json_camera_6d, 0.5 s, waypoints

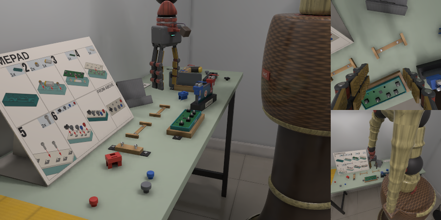R 4 -96 995, 0 94 34, 70 -25 67, 69. Base. Camera 382, 0 -94 -35
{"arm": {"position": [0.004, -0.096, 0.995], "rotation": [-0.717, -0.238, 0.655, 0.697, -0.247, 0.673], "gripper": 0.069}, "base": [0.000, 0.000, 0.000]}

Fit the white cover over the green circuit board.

{"arm": {"position": [-0.089, -0.163, 1.146], "rotation": [-0.188, -0.343, 0.920, 0.982, -0.069, 0.174], "gripper": 0.066}, "base": [0.000, 0.000, 0.000]}
